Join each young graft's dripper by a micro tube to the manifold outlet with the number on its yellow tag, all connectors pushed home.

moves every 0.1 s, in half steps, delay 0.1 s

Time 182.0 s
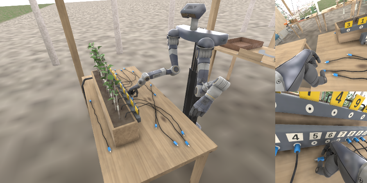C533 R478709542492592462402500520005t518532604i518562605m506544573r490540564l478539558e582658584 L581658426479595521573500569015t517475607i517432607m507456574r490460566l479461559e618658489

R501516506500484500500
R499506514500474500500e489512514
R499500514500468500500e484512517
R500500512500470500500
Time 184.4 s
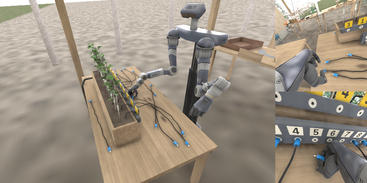C533 R479708545499591459401505514003t518533606i518558607m506544568r490540561l479539555e581660587 L581658426479595521573500569015t517475607i517432607m507456574r490460566l479461559e618658489

R509478506498534491500i501495498m500500497r500500497l500500498
R509478506498536491500
R511478506496536491500t500504497i501494497m500500497r500501497l500501498e512472468
R511478506496536491500t500504498m500500497l500501498
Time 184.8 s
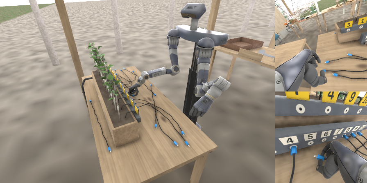C533 R481704545494590457407511536003t518533606i519559607m506544566r490540558l479540553e584655581 L581658426479595521573500569015t517475607i517432607m507456574r490460566l479461559e618659489

R509478506496536491500m500501498
R509478506496536491500m500501498r499501499l500501499
R509482508496536491500l500501499
R506486511496536491500m500501499r499501499
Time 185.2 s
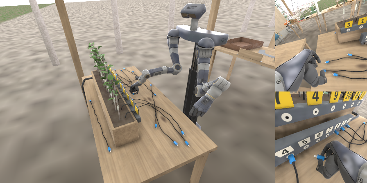C533 R482700546488589457422518559003t518533606i519558607m506545563r490542557l478541552e586650576 L581658426479595521573500569015t517475607i517432607m507456574r490460566l479461559e618659489

R505492517496536491500r500502499
R502496523498536491500
R501500527498536491500
R499504528496536491500
